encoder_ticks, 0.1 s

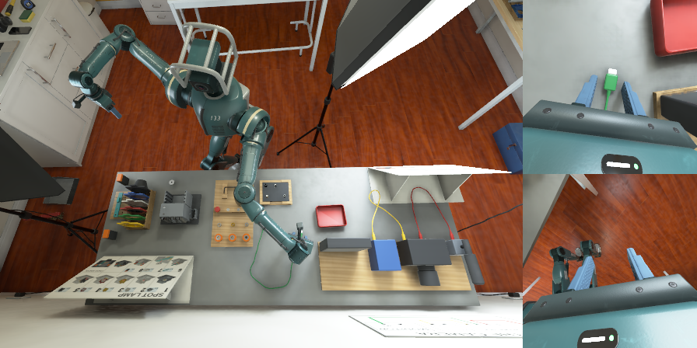R joints 4 123 13 106 127 -96 21, 340 -396 238, 0 0 -100, 0 -100 0, 60. L joints 90 22 95 59 -116 -97 115, 313 629 16, -43 -12 -90, -27 96 0, 44. Torso joints 253. Base. Camera 512 612 1143, -30 -25 -92, -56 83 -4
2096,3450,2200,3254,3491,955,2284,60,3070,2295,3130,2715,726,946,3352,44,253,0,0,2048

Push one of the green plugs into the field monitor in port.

2094,3452,2201,3253,3492,956,2284,60,3064,2299,3134,2707,731,948,3357,44,253,0,0,2048
